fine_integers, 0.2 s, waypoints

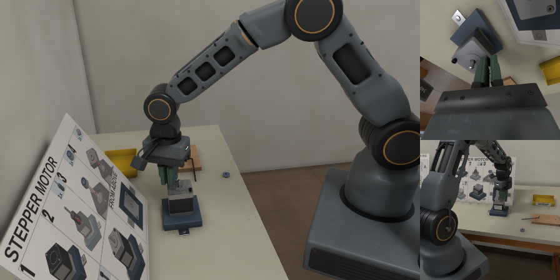R 513 157 100, -1 0 -100, 99 14 -1, 7. Base. Camera 138 733 560, 37 -80 -47, -91 -42 -1
51271,15681,10020,-20592,-23642,124,673,0,0,0

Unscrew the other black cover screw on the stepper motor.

51341,15721,10109,-13985,-28144,19,6,5,0,5
